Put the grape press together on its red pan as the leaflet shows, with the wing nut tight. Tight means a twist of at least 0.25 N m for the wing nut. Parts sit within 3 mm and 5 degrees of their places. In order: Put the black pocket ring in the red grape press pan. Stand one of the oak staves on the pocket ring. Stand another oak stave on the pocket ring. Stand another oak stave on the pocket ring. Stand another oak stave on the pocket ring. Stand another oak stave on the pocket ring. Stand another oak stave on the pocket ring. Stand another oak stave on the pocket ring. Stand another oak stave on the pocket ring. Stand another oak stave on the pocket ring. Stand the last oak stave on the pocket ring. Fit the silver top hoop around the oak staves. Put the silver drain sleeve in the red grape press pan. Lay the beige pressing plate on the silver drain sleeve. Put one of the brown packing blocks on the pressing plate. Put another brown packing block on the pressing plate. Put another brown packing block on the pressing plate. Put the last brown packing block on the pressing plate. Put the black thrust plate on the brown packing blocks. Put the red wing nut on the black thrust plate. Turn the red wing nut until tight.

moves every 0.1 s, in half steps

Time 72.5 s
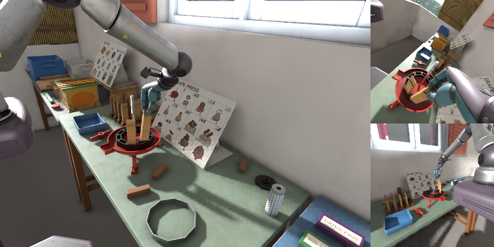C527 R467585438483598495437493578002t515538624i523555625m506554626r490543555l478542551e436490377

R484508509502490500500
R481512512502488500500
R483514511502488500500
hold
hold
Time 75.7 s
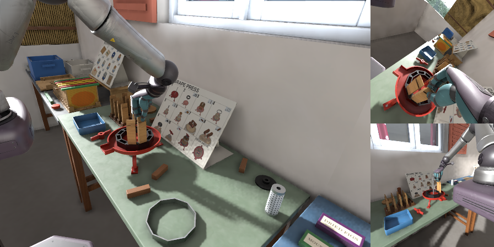C527 R461592437495600506431492572002t515538624i523555625m506554626r490543555l478542551e434488371

R498514500t500506498i500497499m500497499e505504507
R498514500t500499500i500501500m500501500
Rt500497500i500503500m499503500
Rt500496500i500505500m500505500
Rt500494500i500507500m500508499r500499502l501498502
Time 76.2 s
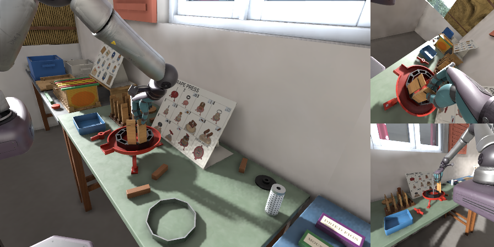C527 R461595437495600506431492572009t515534624i523559625m506558626r490543555l478541551e435489372

Rt500496500i500504500m500506499r500498506l501498505
Rm500503500r500498504l500499504
Rr500498506l500499503
R500484500r500499505l500500502
R500454500
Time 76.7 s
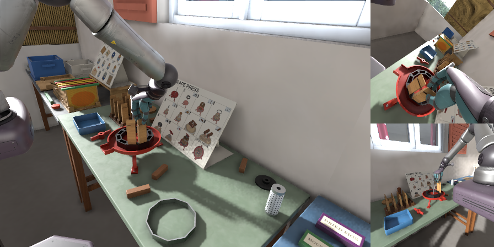C527 R461594437495600506431492572016t515531624i523562625m506563626r490540564l478539556e435489372

R500414502l501500502
R497378503r500500502
R490362516l500500502
R478366536l500500502
R465396566498502500500
